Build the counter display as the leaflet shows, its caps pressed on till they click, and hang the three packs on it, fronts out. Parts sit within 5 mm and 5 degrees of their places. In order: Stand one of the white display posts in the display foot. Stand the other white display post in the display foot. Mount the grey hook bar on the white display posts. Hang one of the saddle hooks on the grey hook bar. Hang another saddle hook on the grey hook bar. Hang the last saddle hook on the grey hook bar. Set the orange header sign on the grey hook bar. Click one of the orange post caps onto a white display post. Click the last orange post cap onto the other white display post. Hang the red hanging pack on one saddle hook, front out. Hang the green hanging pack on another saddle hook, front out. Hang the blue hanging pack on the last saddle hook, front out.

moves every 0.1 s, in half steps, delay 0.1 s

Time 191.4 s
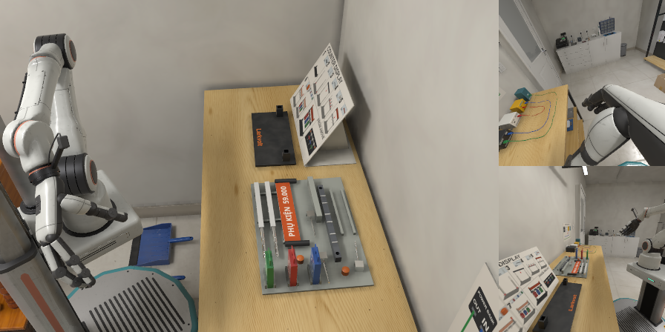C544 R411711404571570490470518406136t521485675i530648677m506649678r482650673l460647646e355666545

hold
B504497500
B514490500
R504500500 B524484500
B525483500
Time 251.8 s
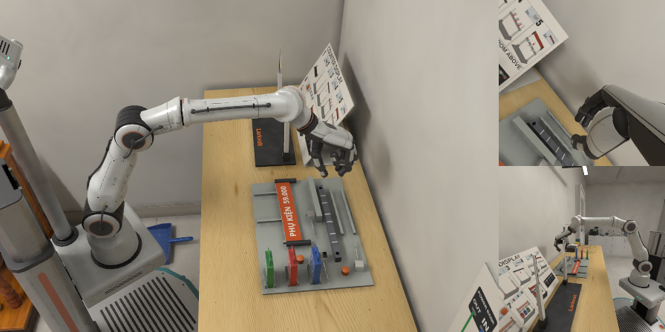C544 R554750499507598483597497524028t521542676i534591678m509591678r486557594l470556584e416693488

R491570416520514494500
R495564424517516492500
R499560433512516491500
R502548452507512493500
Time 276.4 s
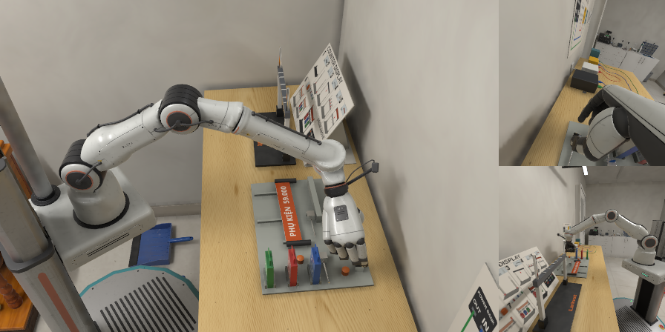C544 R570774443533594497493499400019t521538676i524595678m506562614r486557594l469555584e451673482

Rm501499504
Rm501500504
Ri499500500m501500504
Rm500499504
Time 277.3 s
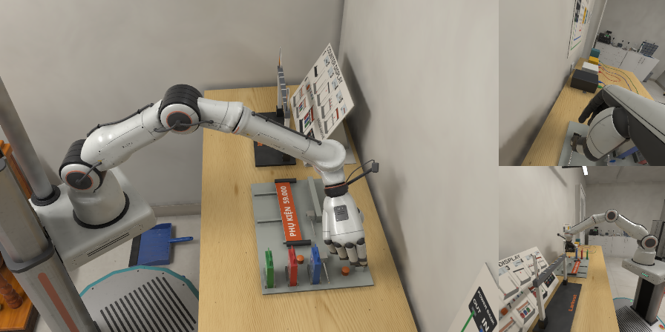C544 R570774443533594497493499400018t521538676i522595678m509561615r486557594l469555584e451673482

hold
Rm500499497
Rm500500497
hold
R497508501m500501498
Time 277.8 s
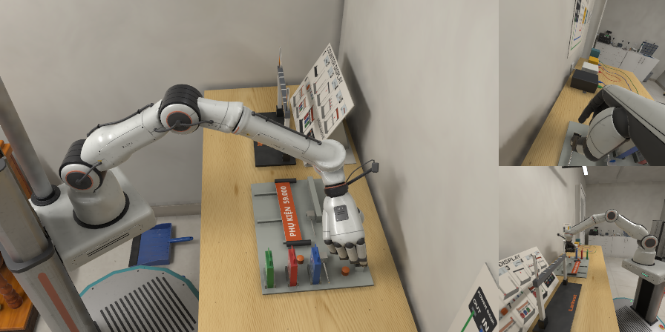C544 R570774443533594497493499400018t521538676i522595678m509561607r486557594l469555584e451673482

R499530502501498498500m500501498
R499544502501496498500
R497544501501496498500
R496534500
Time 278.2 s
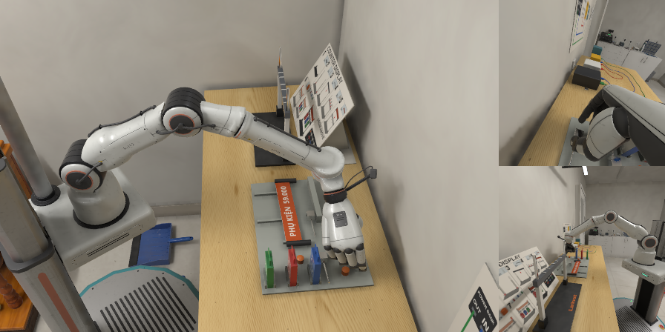C544 R570781443534594498494500400018t521538676i522595678m509562606r486557594l469555584e453675482

R496528500
R497518501
hold
hold
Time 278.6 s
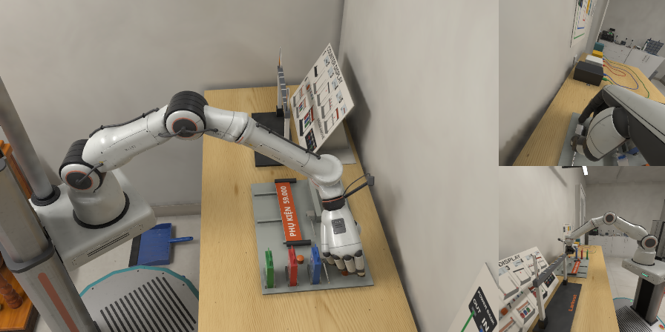C544 R570787443534594498495500400018t521538676i522595678m509562606r486557594l469555584e454677481

Rt500502500i499496500
R497498501t500504500i500494500
Rt500504500i500494499
Rt500504500i501493500
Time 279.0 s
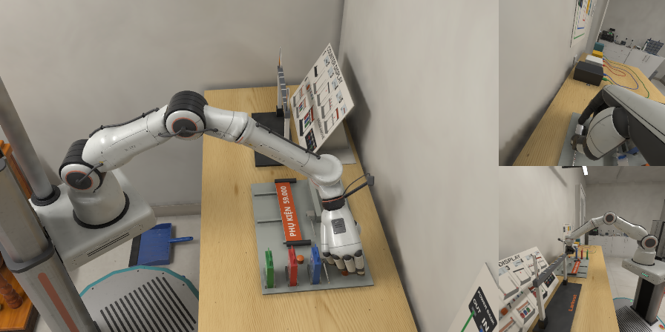C544 R570787443534594498495500400014t522541676i522590678m509562606r486557594l469555584e454677481

Rt500504500
Rt500504500i499500500
Rt500504499i500494498m500500499r500500499
Rt501510497i502488496m500500495r500500496l501501497
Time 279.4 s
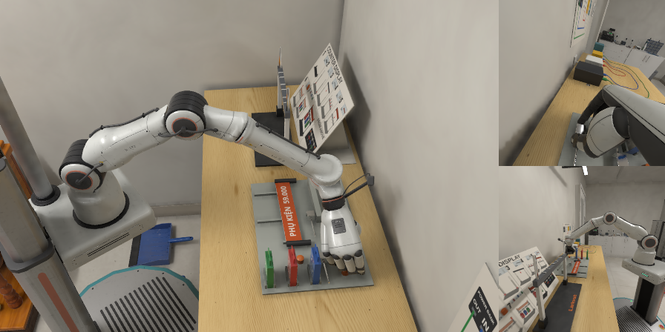C544 R570787443534594498495500400009t522544677i522587678m509562605r486557593l469555584e454677481

Rt501515495i503482494l501501496
Rt501516495m500500495r500500496
Rt500511497i501489497m500500496r500500496l501501496
Rt500508498i501492498m500500496r500501496
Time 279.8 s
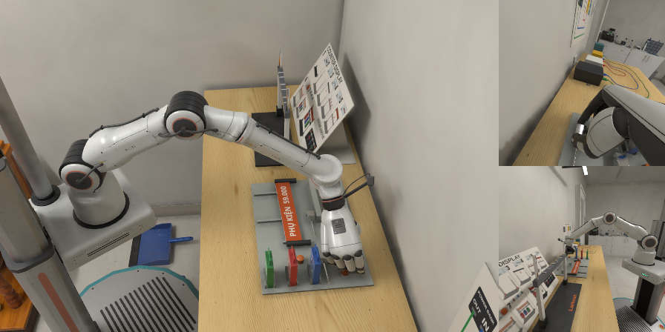C544 R570787443534594498495500400008t522544676i522585678m509563599r486557588l470557580e454677481

Rm500500496r500501496l501501497
Rm500500496r500501496l500501497
Rm500500496r500501496l500501497
R497492501m500500496r500501496l500501497
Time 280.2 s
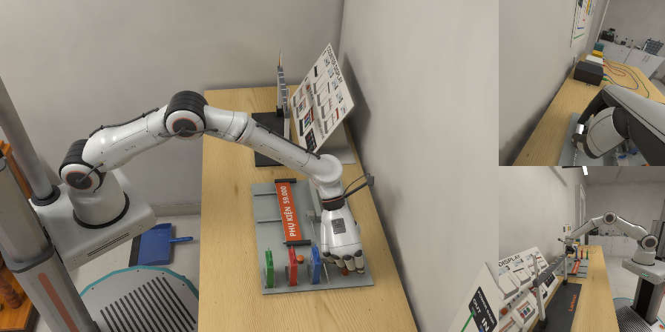C544 R570787443534594498495500400009t522544676i522586678m509563595r486558584l470558576e454677481

R497472501m500500496l500501497
R497448505500498500500m500501496r499502498
R496434526501494503500i501490497
R493436552503490507500i501491497r499502499
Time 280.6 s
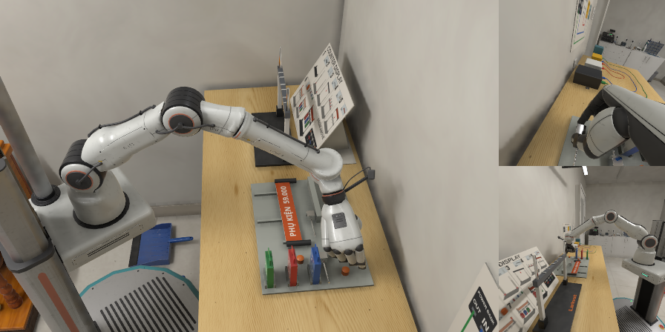C544 R570778445534594499497500400009t522544676i522586678m509564589r486560580l469559572e451673482

R494442578505486510500i501490497
R493450595507482511500t500509498
R492456601509480512500t501511498i502489497
R489458601509478512500t501513497i502487496
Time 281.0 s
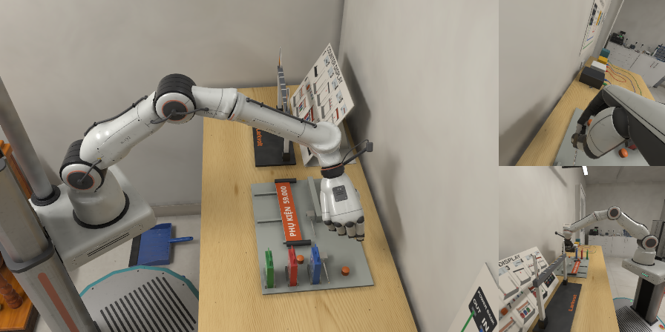C544 R569768462527596506507504400009t521544676i522585678m509564589r485561580l469559572e448668486

R487460600509478512500t501515496i502485495
R486460602509478512500t501517495i503483494
R485460604509476512500t501518495i503482494
R483462603510476511500
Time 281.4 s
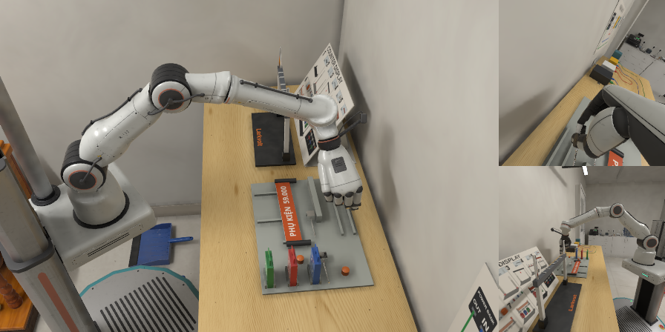C544 R566760484517598514522510403009t522544676i522585678m509564589r485561580l469559572e445664492

R483462600510476511500
R484460598508476510500
R483462600509476508500
R482462602509474508500
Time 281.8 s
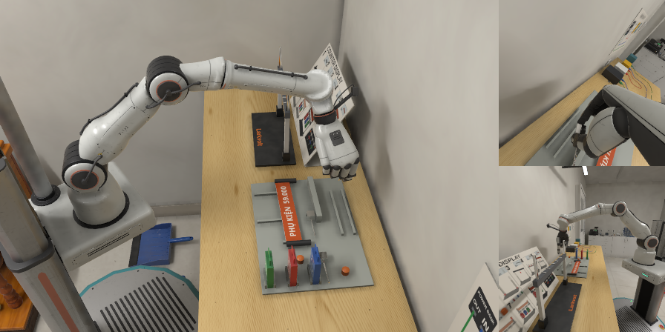C544 R562752506506597522538518409008t522544676i522585678m509564589r485561580l469559572e442662498

R481460599510474506500t501516495i502484495
R481460599510472506500t502518494i503482494
R479462598508472505500
R478462599510470504500t501518495
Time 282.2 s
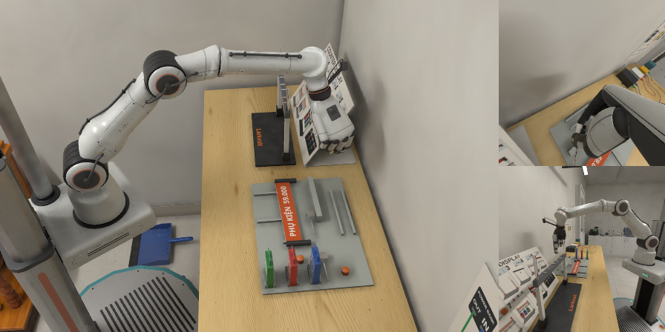C544 R558744528496596527554525420008t522545676i522585678m509564589r485561580l469559572e440661503

R477464598509470501500t501516496i503483495
R474464599509470501500t501517495i503481494
R474466599509470501500t501518495
R472468598508470498500
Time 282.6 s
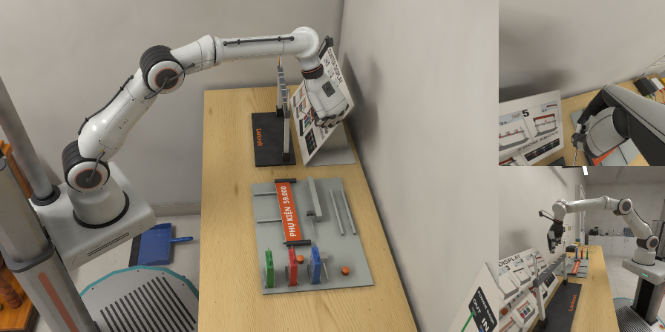C544 R551735553487594531572530437008t522545676i523585678m509564589r485561580l469559572e437661510

R468470600509468496500t501515496i502484495
R467472599508468495500t501517495i502483494
R464474600508468495500t502518495i503482494
R462476599509468494500
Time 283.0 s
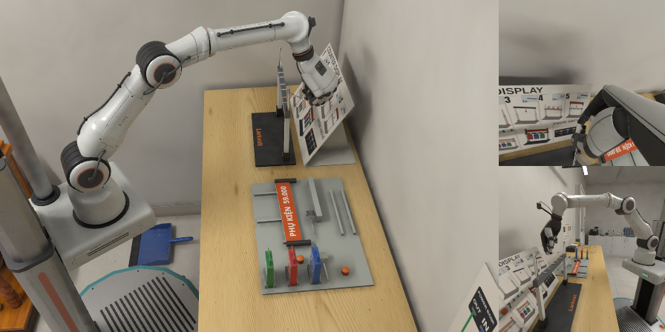C544 R545730573483593531584530455008t522545676i522585678m509564589r485561580l469559572e434660514

R459476597509468494500
R453478598510468492500
R453482595510468492500
R450486592510468492500
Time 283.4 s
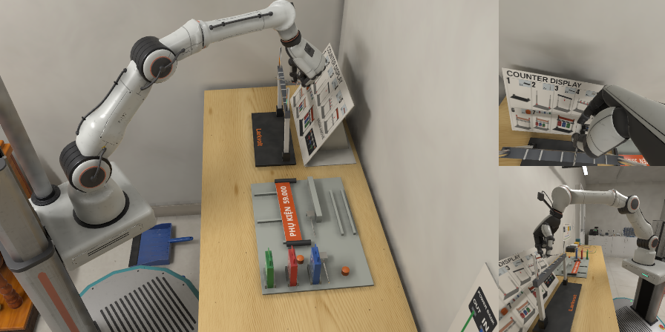C544 R536726595480593531594528479008t522545676i523585678m509564589r485561580l469559572e430659519

R451490587510472492500
R453496579508476491500
R462506557507482493500
R476512535506488494500
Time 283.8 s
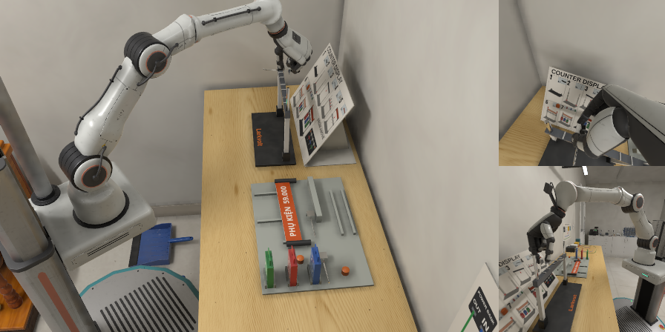C544 R526725613479593531597523500008t522545676i523585678m509564589r485561580l469559572e426658523

R490508513506494499500
hold
R500498496
Rt501512497i501487496
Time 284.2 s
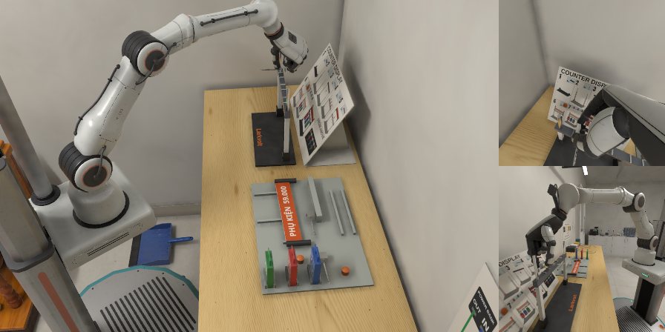C544 R524726617478592532598521505008t522545676i523585678m509564589r485561580l469559572e424657523

Rt500507498i500492497r500501499
hold
Ri501492498
hold
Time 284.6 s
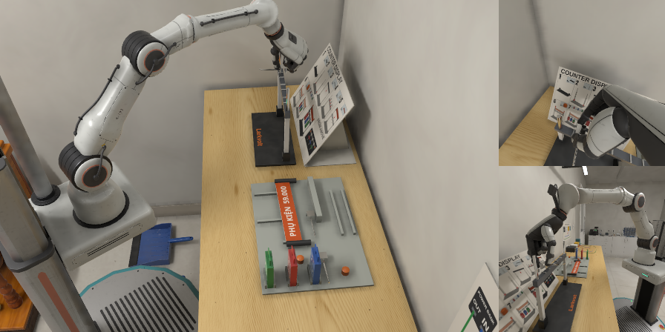C544 R524726616478592533598521504009t522544676i522585678m509564589r486562579l469559572e424657523

hold
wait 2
R500498496
hold
hold
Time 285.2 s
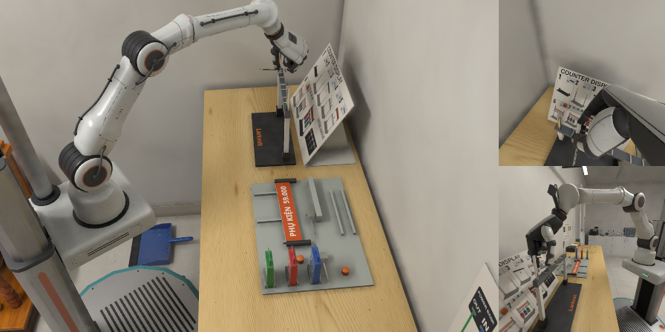C544 R524726616478592533598521504009t522544676i522586678m509564589r486562579l469559572e425657523

hold
R498496496498508499500
R499496494498516499500
R498494496498516499500t501509498i502490497
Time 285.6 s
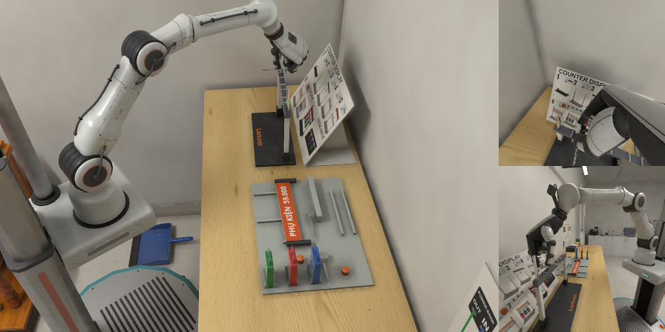C544 R524726616480592533598521500009t522544676i522586678m509564589r486562579l469559572e424657523

R498496496497512501500t501511497i502488496
R498496499498508499500t500508498i501491497
R498498499t501509498
Rt501508498i501492498
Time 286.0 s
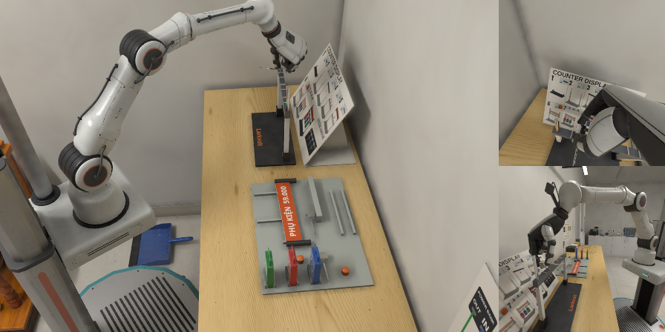C544 R524726616483593534598521492009t522544676i522585678m509564589r486562579l469559572e423656524

hold
hold
R499504497
R499508497
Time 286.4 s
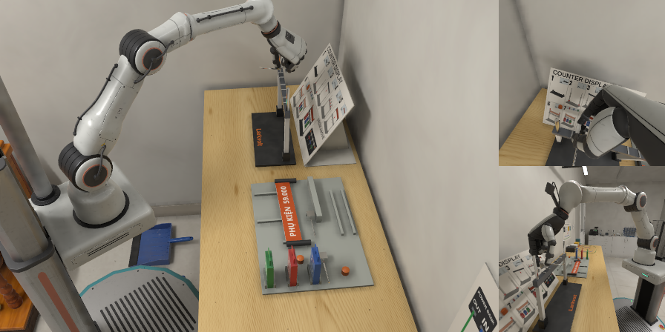C544 R524726616483593534598520492009t522544676i522586678m509564589r486562579l469559572e423656524

R499510497
R499508497
R497508498
R495506497
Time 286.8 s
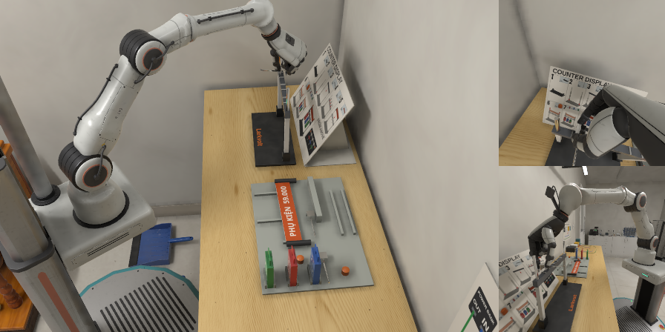C544 R524729616483593533598521492009t522544676i522586678m509564589r486562579l469559572e423656524

R492502497
R492498497
R492498497499500497500
R495500497500500496500
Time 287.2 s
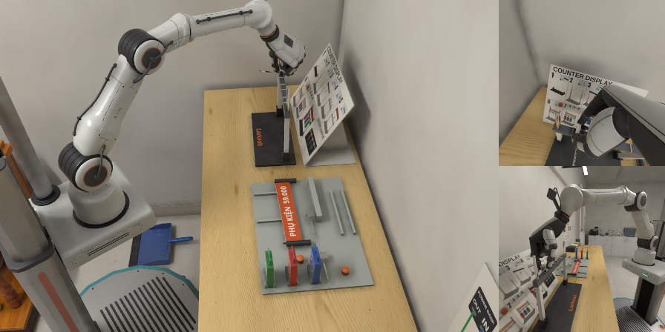C544 R523729616483593534598520492009t522544676i522586678m509564589r486562579l469559572e422656524

R495500497501500494500
R497500498500500493500
R497500498500500493500
R497500498500500493500
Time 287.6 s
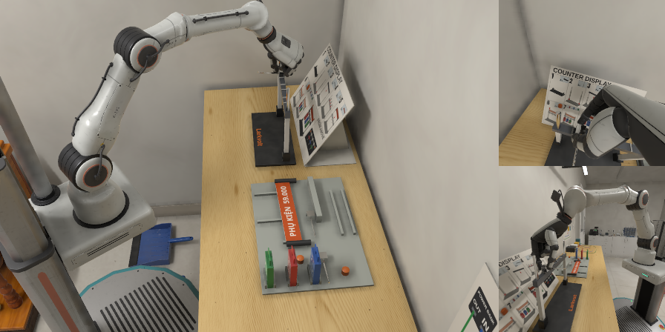C544 R522730616488593534599515492009t522544676i522586678m509564589r486562579l469559572e420653523

R497500498501500494500
R495500497501500494500
R497502498500500493500
R497502498500500493500
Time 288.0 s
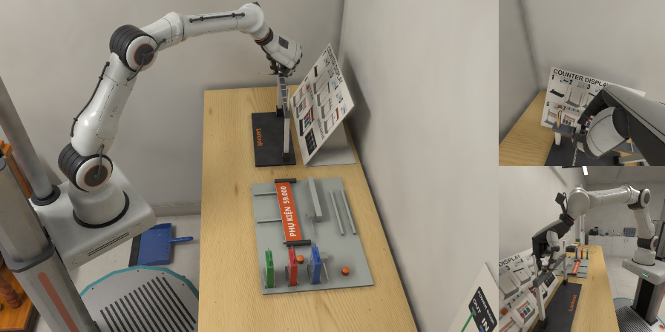C544 R522731616493594534599510492009t522544676i522586678m509564589r486562579l469559572e418652522

R497502498500500493500
R498500496501500491500
R498500496501500491500
R495502497501502491500
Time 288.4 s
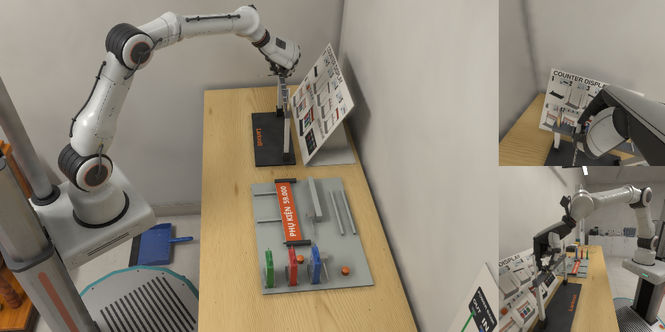C544 R522731616498594534600505493009t522544676i522586678m509564589r486562579l469559572e416650521

R494504499500502493500
R497506498500500496500
R499510497
R501510498
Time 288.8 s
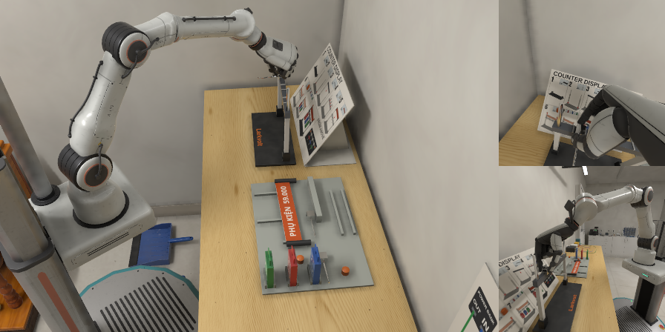C544 R521733616502594534600501492009t522544676i522586678m509564589r486562579l469559572e414649521

R499508497
R499506497
hold
hold
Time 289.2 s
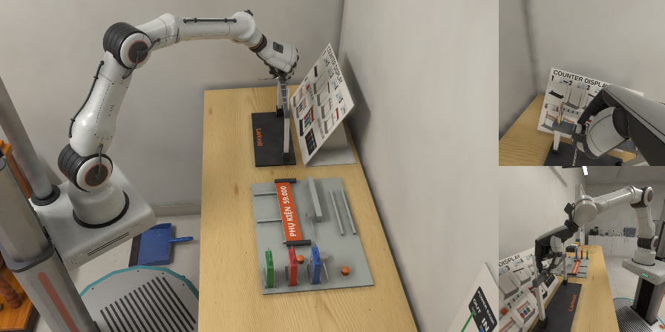C544 R522735616502594534600501492009t522544676i522586678m509564589r486562579l469559572e415650521

hold
Rt500505499i501494498
Rt500501500i500499500
Rt500499500i500501500
Rt500499500i500501500
Rt500498500i500502500
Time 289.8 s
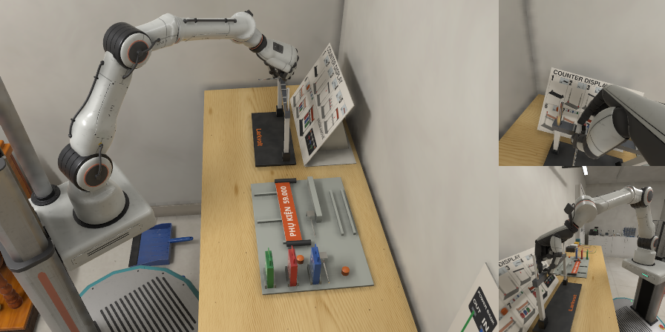C544 R522735616502594534600501492011t522543676i522587678m509564589r486562579l469559572e415650521

Rt500497500i499503500
Rt500495500i499506500m500500503r500499502l500499502
Rt500498500m500496506r501495505l501496504
Rm500500508r500499507l500499506
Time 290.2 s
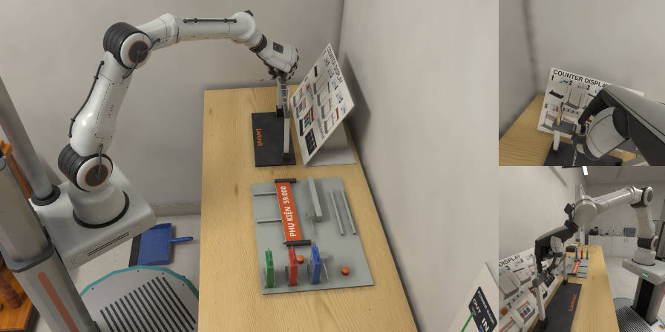C544 R522735616502594534600501492018t522539676i521592678m509563591r486560581l469559573e415650521

Rm500497508r500499505l501499504
Rm499500509r499501506l500501505
Rm499500507
Rm499502505r500500503l500500502
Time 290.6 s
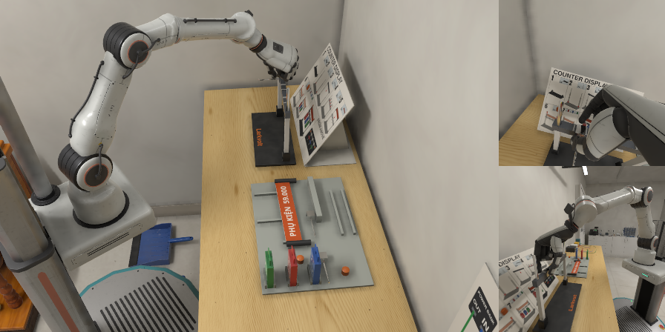C544 R522735616502594534600501492017t522539676i521594679m509560600r486559588l469557579e415650521

Rr500500503l501500502
Rr500499502
R499490497m500500501r500499502l501500502
R499468497l500499501
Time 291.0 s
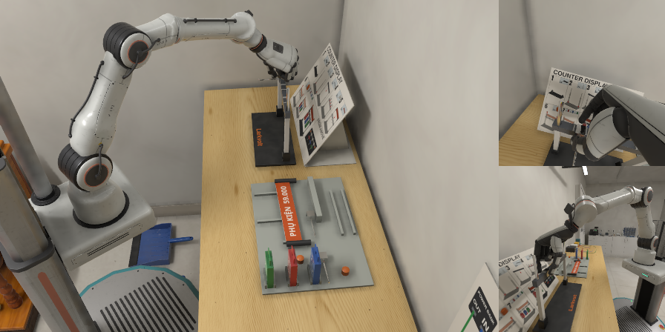C544 R522735616502594534600501492018t522539676i521594679m509562605r486558592l469557583e415650521

R503448492498498499500i501499499r500499501
R514444473494494501500m499500500l501499501
R530456452490488505500
R544476433485480509500
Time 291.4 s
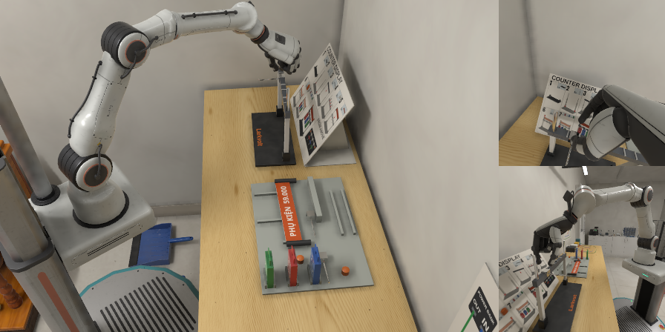C544 R525724610499595530600502496017t522539676i523593678m508562605r486557594l470556584e415649519

R551492418483474513500
R549504413486470515500
R545508417490468513500
R539514418493466512500
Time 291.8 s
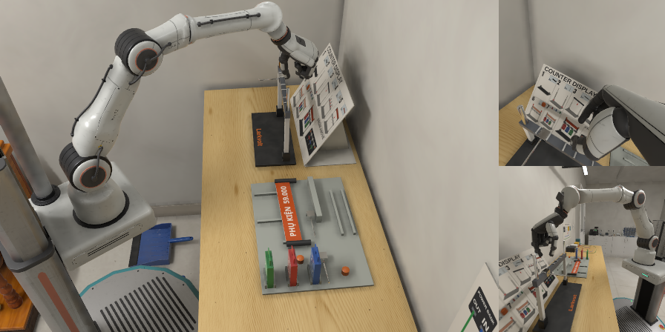C544 R535724592485597518598512517017t522539676i523593678m508562605r486557594l470556584e425653515

R533516424495466511500
R530520425498464511500m499500500
R525522426501464510500
R520526426502466508500i500501500
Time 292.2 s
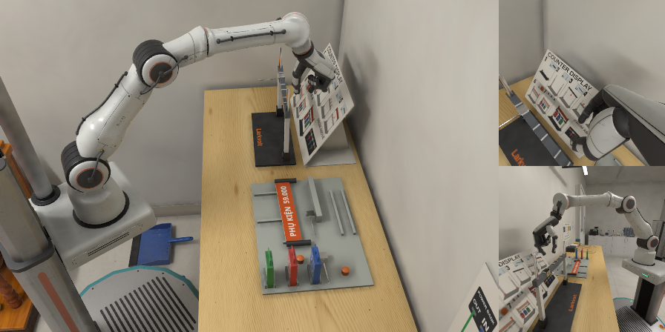C544 R541729576473596510589521541017t522539676i523593678m507562605r486557594l470556584e435659510

R516530425501464506500m499500500
R513532426501464506500i501501500
R510534424503464507500m498500500
R506538419504464505500
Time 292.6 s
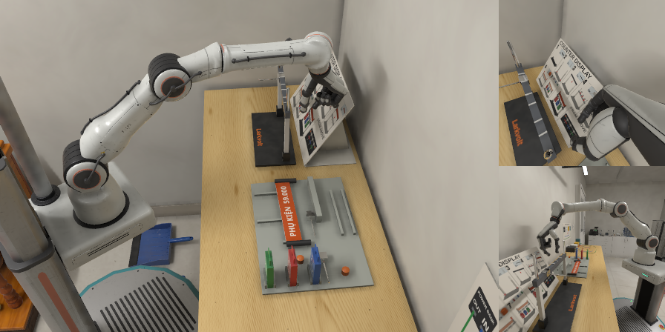C544 R544736559467594503573523564017t522539676i524593678m506562606r486557594l470556584e444666503

R502540417504464505500i501500501
R500540417505464503500m499500500
R498542416503464502500i501500500
R494542414503464502500m499500500
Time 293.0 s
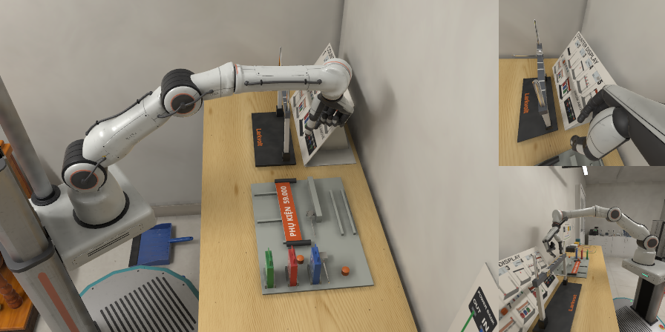C544 R545744543465594498556522580017t522539676i526594679m505562605r486557594l470556584e449672498

R492544410506464501500i501500500m499500500
R489546411507466500500m499500500
R486546409507464500500m499500500
R485544411510464499500m499500500
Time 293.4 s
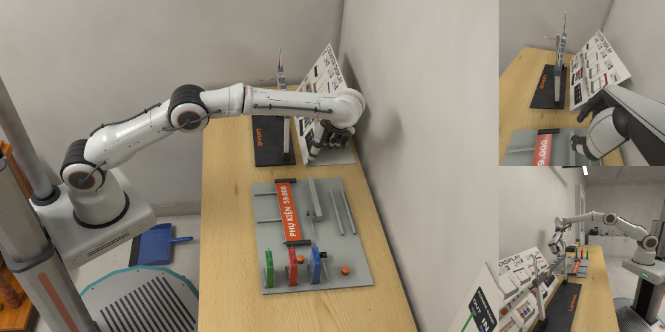C544 R543755522468594493529517594017t522539676i527593678m504562606r486557594l470556584e456680488

R483546410511466497500m499500500
R482546411511466497500m499500500
R482546416510468495500i501501500m499500500
R481546420510470495500m499500500
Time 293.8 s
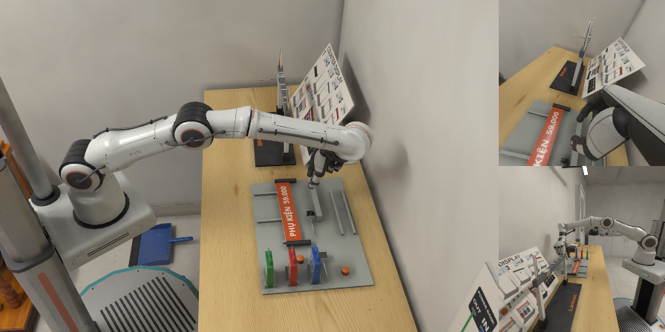C544 R541764505472596495508508599017t522539676i528593678m504562605r486557594l470556584e458686481

R481542432509474496500m499500500
R486538451508482498500m499500500
R489528472504490498500m499500500
R492512490500494500500m499500500
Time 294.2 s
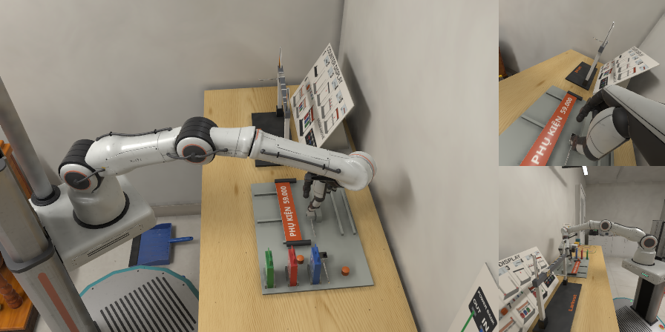C544 R538774491476597498491500600017t522539676i529594678m503562605r486557594l470556584e460693473

Ri501500500m498500500
hold
hold
hold
R497498501m499500500
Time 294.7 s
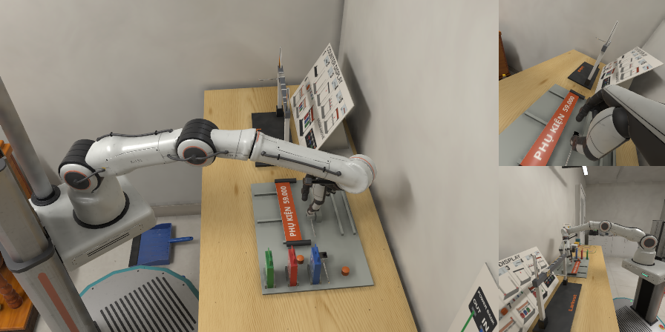C544 R538774491476597497490500599017t522539676i531594678m501562605r486557594l470556584e461694473

hold
Ri497500500m496496500
Ri496500500m498502507
Ri495500500m499501507
Ri495499499m500502507
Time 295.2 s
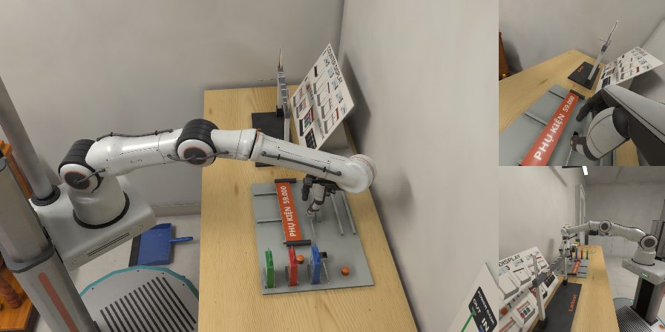C544 R538774491476597497490500599017t522539676i530596679m500559607r486557594l470556584e461694473

Ri494497499m500502507
Rm501502507
Ri494497499m501502507
Ri494496499m502502507
Rm502503508
Rm502503508
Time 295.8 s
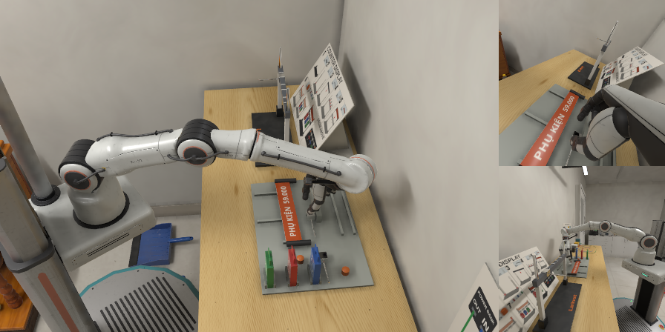C544 R538774491476597497490500599017t522539676i527598679m502556613r486557594l470556584e461694473

Rm502503508
Rm502503508
Ri497494499m502504508
Rm502504508
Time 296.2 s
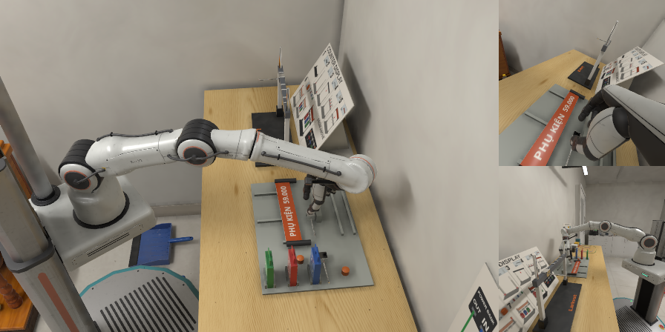C544 R538774491476597497490500599016t522539676i524599679m506555621r486557594l470556584e461694473

Rm502504508
R496498502m501502506
Rm501501505
Ri499499500m500500504
